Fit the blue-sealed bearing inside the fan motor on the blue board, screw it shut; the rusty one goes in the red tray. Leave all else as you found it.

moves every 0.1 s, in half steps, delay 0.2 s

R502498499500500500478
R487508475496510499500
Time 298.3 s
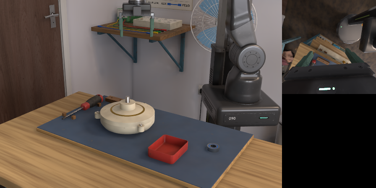C521 R494577610500600499600500507110e581488600

R461520438490528502460
R441528413487538500462
R437530408485540501469
R440532411484538504500
R444534416481538507496
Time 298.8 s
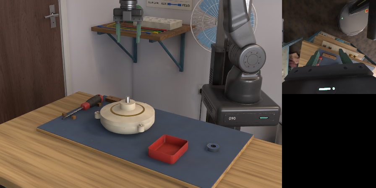C521 R484582597499600492599500486056e574491597

R446540422478536510500
R451546428476532511500
R455550435473528514500
R457552441472526516500
R469540456479520512500
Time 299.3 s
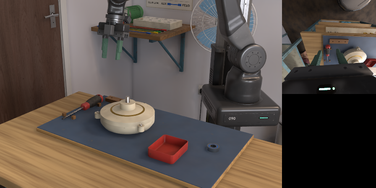C521 R469593575488596476589500455048e562496592

R483522476
R495508491
R499502496
R501500497
hold
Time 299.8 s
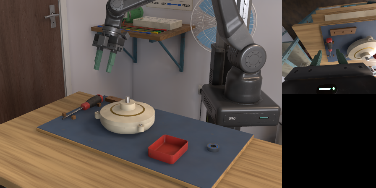C521 R463601567478592466583500445048e556499590

R502500499
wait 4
R504498501
hold
hold
R501502497499500503500
